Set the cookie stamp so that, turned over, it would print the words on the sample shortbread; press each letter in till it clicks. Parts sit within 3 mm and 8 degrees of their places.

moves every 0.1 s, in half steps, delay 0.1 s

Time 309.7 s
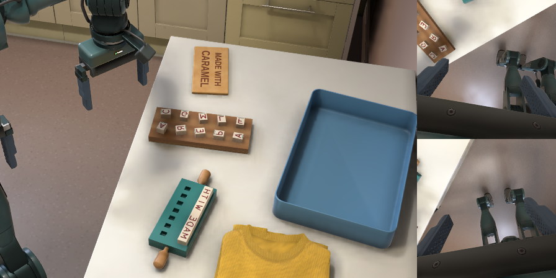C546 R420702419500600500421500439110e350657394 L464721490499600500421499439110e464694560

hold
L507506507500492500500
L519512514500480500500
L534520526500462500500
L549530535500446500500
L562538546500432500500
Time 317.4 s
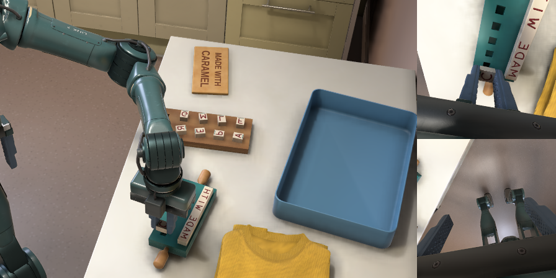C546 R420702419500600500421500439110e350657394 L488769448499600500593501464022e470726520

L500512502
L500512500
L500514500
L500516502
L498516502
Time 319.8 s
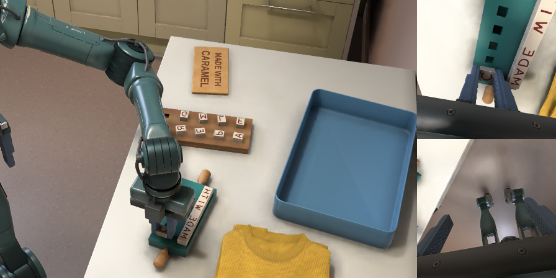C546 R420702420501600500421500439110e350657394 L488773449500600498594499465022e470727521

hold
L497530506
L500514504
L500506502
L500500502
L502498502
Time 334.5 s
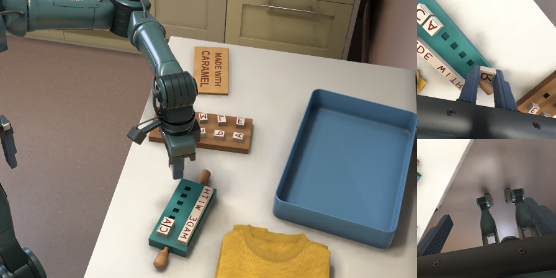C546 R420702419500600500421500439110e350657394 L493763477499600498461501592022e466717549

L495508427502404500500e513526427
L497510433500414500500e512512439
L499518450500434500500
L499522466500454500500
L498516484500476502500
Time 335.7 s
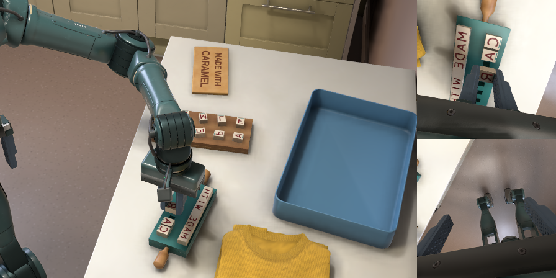C546 R420702419500600500421500439110e350657394 L492768459498600499406499535022e469727529

L500516500
L500512500
L500514500
L500510502
hold
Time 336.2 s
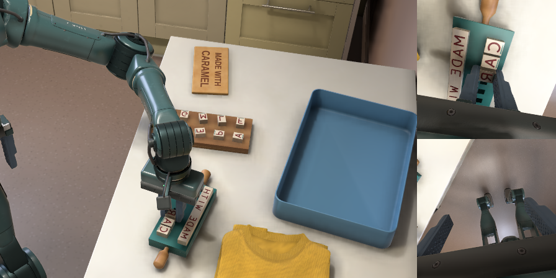C546 R420702419500600500421500439110e350657394 L492773458499600499406500535022e468729529

hold
L500516502
L498530504
L497542506
L495550506
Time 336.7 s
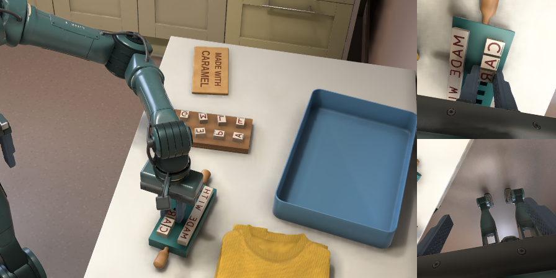C546 R420702419501600500421500439110e350657394 L492774458500600498406501535022e468729529

L495552508
hold
hold
L498530504
L500514502504500504500
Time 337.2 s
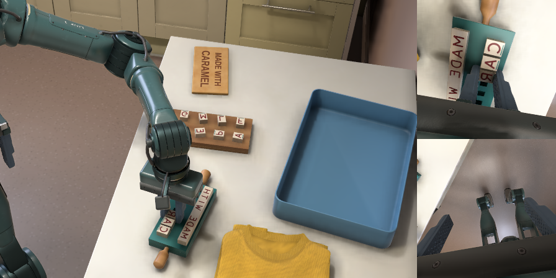C546 R420702419501600500421500439110e350657394 L492774458501600497406502535022e468729530

L500506502
L500500502
L502498502
hold
hold
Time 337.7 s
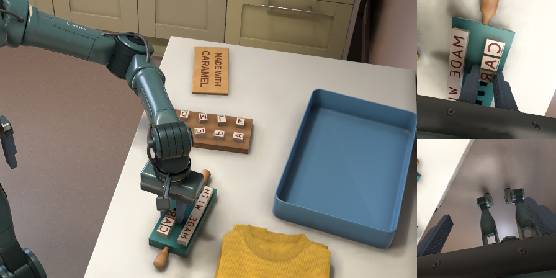C546 R420702419500600500421500439110e350658394 L492774458500600498406500535022e468729529

L500500500502500502512
hold
L500498500500500500500
hold
L500490500
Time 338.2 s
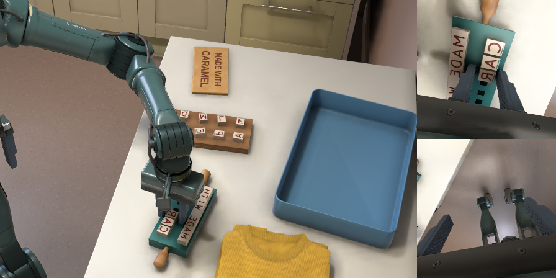C546 R420702419500600500421500439110e350657394 L492774458499600499406500535034e468729529

L500472500
L505460507
L512462519
L522472538500498502500
L536480562500494500500
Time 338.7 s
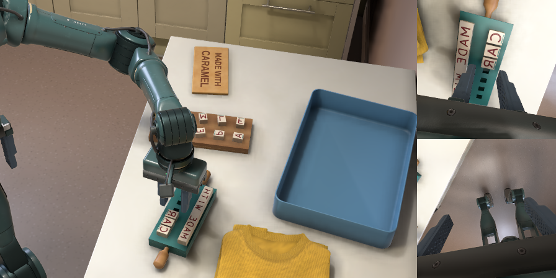C546 R420702419500600500421500439110e350657394 L494766461499600499406500535034e469726530

L550488581500494500500
L557492596500494500500
L560496603500492500500
L560498603500492500500
L562502601500492500500
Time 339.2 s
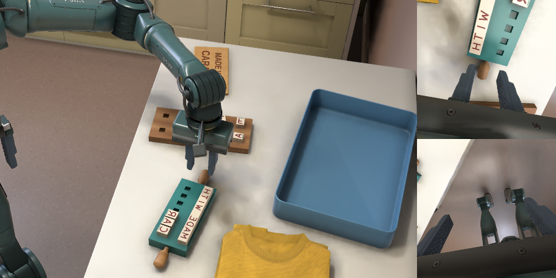C546 R420702419500600500421500439110e350657394 L508764484499600499404500529034e468716546

L562504603500494500500
L558506598500494500500
L555508592500494498500
L544514577500494498500
L532520558
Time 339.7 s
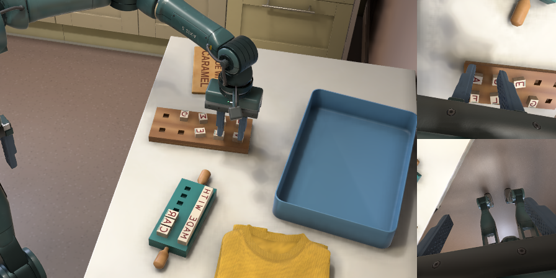C546 R420702419500600500421500439110e350657394 L523765510500600498403500523034e465704557

L519520532502498500500
L509510513
hold
hold
hold
L500520498
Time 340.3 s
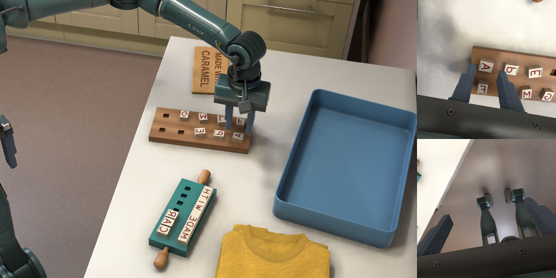C546 R420702419500600500421500439110e350657394 L527768516500600499402500522034e465704557

L500538496
L498540496
L500526498500500498500
L500514500
hold
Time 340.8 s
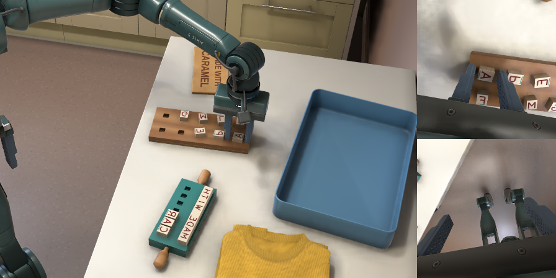C546 R420702419500600500421500439110e350657394 L527775515500600499402500522034e465707556

hold
L500498500500500500478
hold
hold
hold
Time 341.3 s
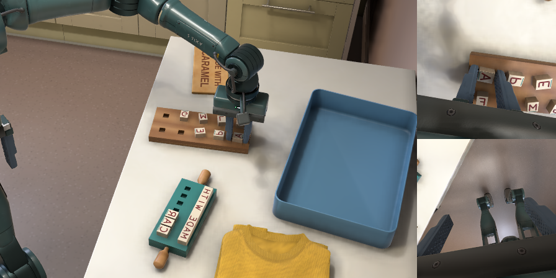C546 R420702419500600500421500439110e350657394 L527775515501600499402501522022e465707556

hold
hold
L500480498
L500458498500502500500
L497450494500512500500
L491456487500526502500
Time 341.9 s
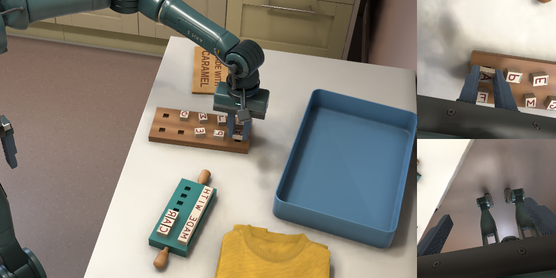C546 R420702419500600500421500439110e350657394 L527771515501600499403501522022e465705557

L483468474500548502500
L476476463498568500500
L471486453498582500500
L469494449500590500500
L467500446500596502500
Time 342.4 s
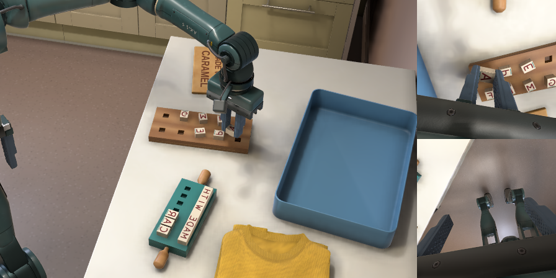C546 R420702419500600500421500439110e350657394 L522763507500600499424501565022e465703557

L467500448500596502500
L467500448498596500500
L467500446498596500500
L467502446498596500500
L467500446500596500500
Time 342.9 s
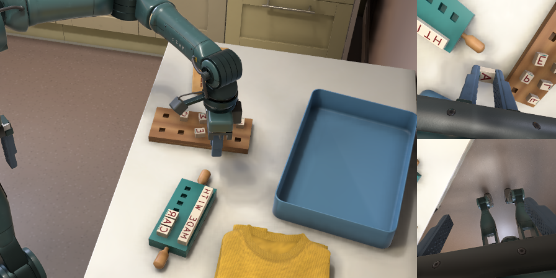C546 R420702419500600500421500439110e350657394 L513763493499600499501501600022e467709553

L467500448500596500500
L467500446498596500500
L467502446498598500500
L467500446498596500500
L467502448500596500500
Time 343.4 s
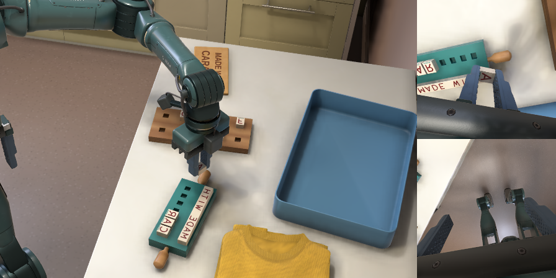C546 R420702419500600500421500439110e350657394 L504763479499600499578502562022e469715545

L467504448500596500500
L471508451498590500500
L474512455498582498500
L479518466498564498500
L484520476500542500500
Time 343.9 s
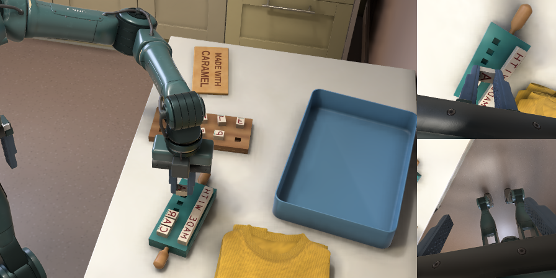C546 R420702419500600500421500439110e350657394 L496765466499600499599500484022e470720537

L493514489500520500500
hold
hold
L500500500500500500500
L500502500
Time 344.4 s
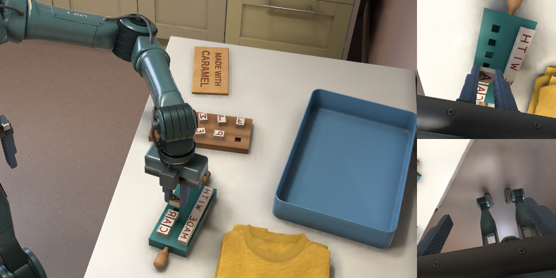C546 R420702419500600500421500439110e350657394 L494767463500600499594500465022e470721535

L500512500
L500522500
L500522500
L500516502
L500514500
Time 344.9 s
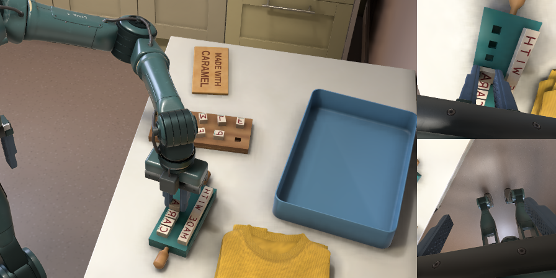C546 R420702419500600500421500439110e350657394 L494771463500600499594500465022e470722535

L500514500
L498512502
L498504502
hold
hold
L498518502
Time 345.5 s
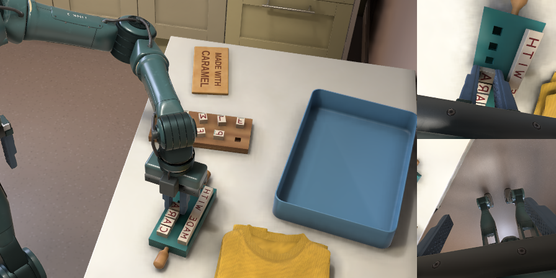C546 R420702419500600500421500439110e350657394 L494773463500600499594499465022e469722535

L496530504
L496542504
L495550506
L493550505
L493550505
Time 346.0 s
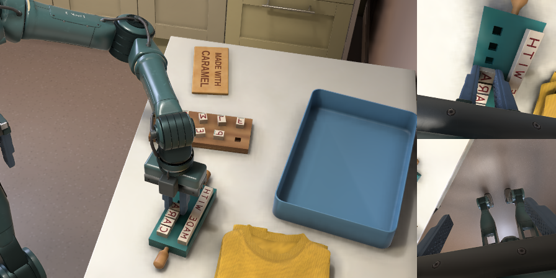C546 R420702419501600500421500439110e350657394 L494773463501600497594498465022e469723535

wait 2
L496532504
L498514502
L498506502
L500500500
hold
